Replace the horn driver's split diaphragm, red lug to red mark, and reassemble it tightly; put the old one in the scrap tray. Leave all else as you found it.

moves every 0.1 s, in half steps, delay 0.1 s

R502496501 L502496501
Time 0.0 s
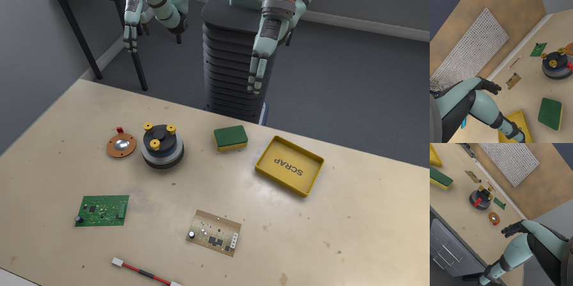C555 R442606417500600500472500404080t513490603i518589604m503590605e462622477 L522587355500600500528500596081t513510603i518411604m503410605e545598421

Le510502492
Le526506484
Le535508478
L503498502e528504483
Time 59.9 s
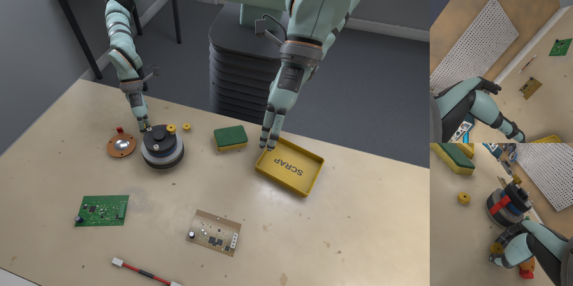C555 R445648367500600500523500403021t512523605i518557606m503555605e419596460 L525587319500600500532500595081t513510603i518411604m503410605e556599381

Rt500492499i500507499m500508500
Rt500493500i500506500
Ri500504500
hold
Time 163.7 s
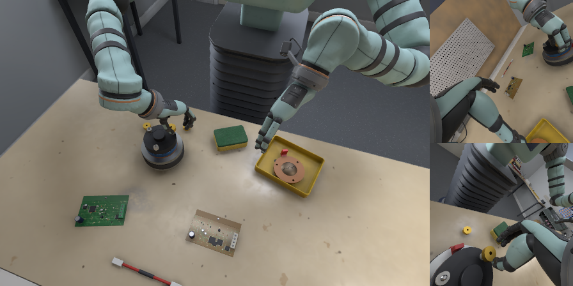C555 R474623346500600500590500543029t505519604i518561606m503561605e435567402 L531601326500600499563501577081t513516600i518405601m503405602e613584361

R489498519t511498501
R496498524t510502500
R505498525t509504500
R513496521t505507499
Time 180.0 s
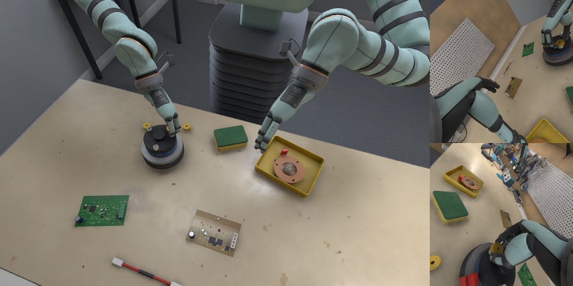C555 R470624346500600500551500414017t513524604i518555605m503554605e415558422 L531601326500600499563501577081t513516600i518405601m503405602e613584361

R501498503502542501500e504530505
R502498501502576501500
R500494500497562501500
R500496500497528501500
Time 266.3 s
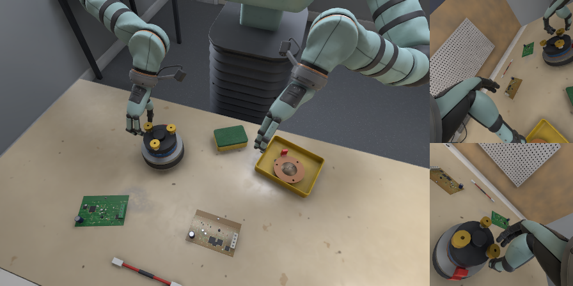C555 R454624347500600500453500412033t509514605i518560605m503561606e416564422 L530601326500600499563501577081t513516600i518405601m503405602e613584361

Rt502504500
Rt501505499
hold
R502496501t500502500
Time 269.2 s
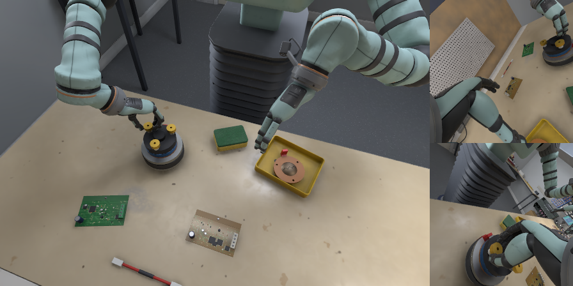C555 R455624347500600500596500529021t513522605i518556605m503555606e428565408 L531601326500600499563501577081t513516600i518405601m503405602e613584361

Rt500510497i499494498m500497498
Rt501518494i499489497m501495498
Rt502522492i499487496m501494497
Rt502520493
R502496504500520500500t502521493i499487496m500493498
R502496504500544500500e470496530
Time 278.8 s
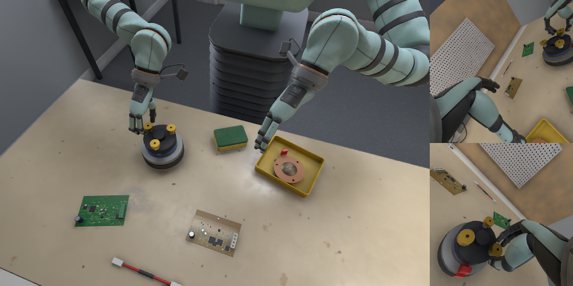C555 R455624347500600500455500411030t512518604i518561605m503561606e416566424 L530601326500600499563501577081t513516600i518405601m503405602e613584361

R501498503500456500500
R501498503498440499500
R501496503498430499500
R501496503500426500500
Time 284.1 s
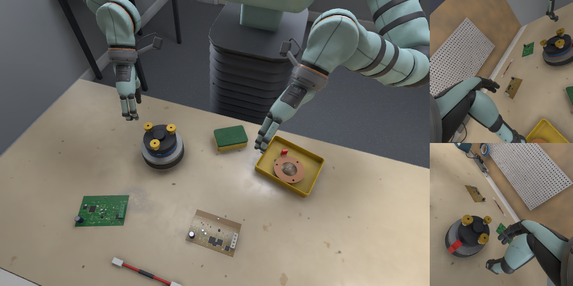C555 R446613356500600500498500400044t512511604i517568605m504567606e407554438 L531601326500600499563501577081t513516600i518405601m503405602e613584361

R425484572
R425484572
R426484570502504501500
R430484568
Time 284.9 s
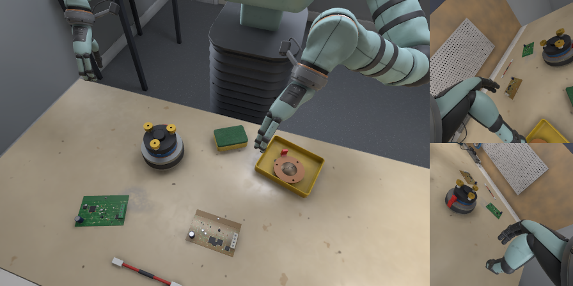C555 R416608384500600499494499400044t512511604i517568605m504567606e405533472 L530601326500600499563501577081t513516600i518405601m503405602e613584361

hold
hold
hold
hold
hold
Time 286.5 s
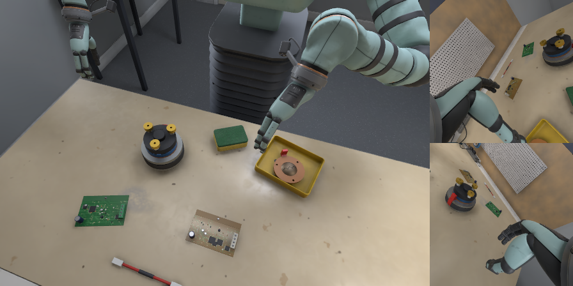C555 R414608385500600500494500400044t512511604i517568605m504567606e406531474 L530601326500600499563501577081t513516600i518405601m503405602e613584361

done
